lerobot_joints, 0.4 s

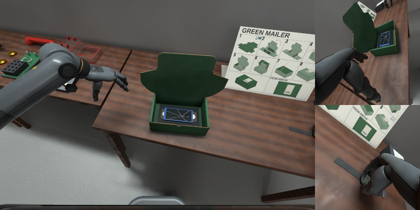R joints 53 95 -120 77 72 13 49, 414 -702 16, 1 0 -100, 95 -31 1, 36, tips 16 17 124, 25 68 125, 6 70 125, -14 62 121. L joints 23 63 -26 121 78 -64 -16, 520 184 167, 1 0 -100, -49 87 -1, 96, tips 17 15 121, 29 -109 122, 6 -109 124, -18 -109 120. Torso joints 674. Base. Head 0 54. Camera 122 1 638, 58 0 -81, 0 -100 0
{"right_j1.pos": 53.2, "right_j2.pos": 94.8, "right_j3.pos": -120.5, "right_j4.pos": 77.2, "right_j5.pos": 72.3, "right_j6.pos": 12.9, "right_j7.pos": 48.7, "right_grip.pos": 37, "right_thumb_x.pos": 16.3, "right_thumb_y.pos": 16.6, "right_thumb_z.pos": 123.6, "right_index_x.pos": 25.4, "right_index_y.pos": 67.5, "right_index_z.pos": 125.3, "right_middle_x.pos": 5.6, "right_middle_y.pos": 70.4, "right_middle_z.pos": 124.8, "right_ring_x.pos": -13.9, "right_ring_y.pos": 61.7, "right_ring_z.pos": 121.2, "left_j1.pos": 22.7, "left_j2.pos": 63.2, "left_j3.pos": -25.8, "left_j4.pos": 120.6, "left_j5.pos": 78.2, "left_j6.pos": -63.9, "left_j7.pos": -16.3, "left_grip.pos": 100, "left_thumb_x.pos": 16.9, "left_thumb_y.pos": 15.0, "left_thumb_z.pos": 120.7, "left_index_x.pos": 29.4, "left_index_y.pos": -108.7, "left_index_z.pos": 122.4, "left_middle_x.pos": 5.6, "left_middle_y.pos": -109.4, "left_middle_z.pos": 123.5, "left_ring_x.pos": -18.2, "left_ring_y.pos": -109.1, "left_ring_z.pos": 120.2, "t1.pos": 673.6, "forward.pos": 0.0, "left.pos": 0.0, "turn_left.pos": 0.0, "pan.pos": 0.0, "tilt.pos": 54.4}

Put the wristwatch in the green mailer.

{"right_j1.pos": 57.8, "right_j2.pos": 98.4, "right_j3.pos": -123.6, "right_j4.pos": 79.8, "right_j5.pos": 64.3, "right_j6.pos": 11.9, "right_j7.pos": 55.2, "right_grip.pos": 22, "right_thumb_x.pos": 18.3, "right_thumb_y.pos": 36.4, "right_thumb_z.pos": 120.1, "right_index_x.pos": 24.4, "right_index_y.pos": 52.5, "right_index_z.pos": 121.3, "right_middle_x.pos": 5.6, "right_middle_y.pos": 62.3, "right_middle_z.pos": 122.7, "right_ring_x.pos": -13.9, "right_ring_y.pos": 60.5, "right_ring_z.pos": 121.1, "left_j1.pos": 22.6, "left_j2.pos": 63.4, "left_j3.pos": -25.6, "left_j4.pos": 120.7, "left_j5.pos": 78.3, "left_j6.pos": -63.8, "left_j7.pos": -16.4, "left_grip.pos": 100, "left_thumb_x.pos": 16.8, "left_thumb_y.pos": 15.5, "left_thumb_z.pos": 120.7, "left_index_x.pos": 29.1, "left_index_y.pos": -108.9, "left_index_z.pos": 122.5, "left_middle_x.pos": 5.6, "left_middle_y.pos": -108.6, "left_middle_z.pos": 123.2, "left_ring_x.pos": -17.8, "left_ring_y.pos": -108.4, "left_ring_z.pos": 120.5, "t1.pos": 673.5, "forward.pos": 0.0, "left.pos": 0.0, "turn_left.pos": 0.0, "pan.pos": -0.1, "tilt.pos": 54.4}
